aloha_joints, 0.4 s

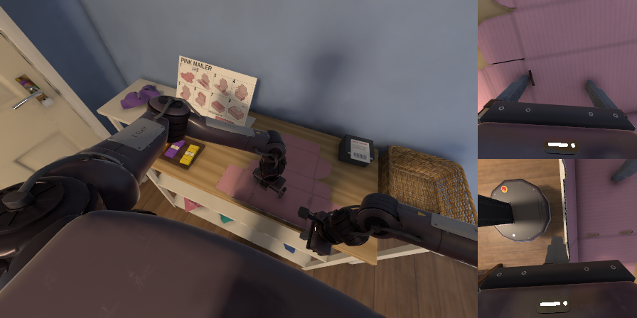R joints 82 46 -119 120 -49 -17 65, 326 -113 57, 0 22 -97, 100 0 0, 0. L joints 70 22 -103 85 -62 -22 136, 467 59 16, 14 -3 -99, -24 -97 0, 109. Torso joints 801. Base. Camera 115 31 701, 52 24 -82, 42 -91 0
[1.227, 0.387, -1.792, 1.480, -1.087, -0.387, 2.373, 1.00, 1.437, 0.809, -2.081, 2.096, -0.851, -0.290, 1.138, 0.00, 0.801, 0.000, 0.000, 0.000]

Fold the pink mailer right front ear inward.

[1.206, 0.375, -1.811, 1.448, -1.051, -0.389, 2.341, 1.00, 1.441, 1.016, -2.112, 2.047, -0.785, -0.183, 0.890, 0.01, 0.800, 0.000, 0.000, 0.000]
